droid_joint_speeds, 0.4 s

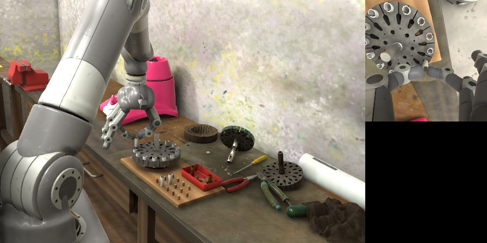R joints -37 36 25 90 -36 67 -122, 401 489 90, 0 0 -100, -99 15 0, 4, tips 0 -16 158, 30 95 176, 0 11 160, -30 94 176. Torso joints 632. Camera -4 -672 611, 41 84 -35, 91 -42 5

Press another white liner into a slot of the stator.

[0.00, 0.03, -0.01, 0.00, 0.00, -0.03, 0.02, 1.00, 0.000, 0.000, 0.000, 0.000, 0.000, 0.000, 0.000, 0.000, 0.000, 0.000, 0.000, 0.000, 0.000]
